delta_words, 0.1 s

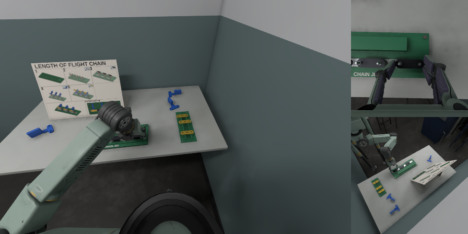R -189 487 366, -6 91 40, 99 0 14, 66. Base. Camera 530, 0 71 71, 100 0 0

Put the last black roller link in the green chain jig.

R down 3 tipaway 0 open 11 B500500500
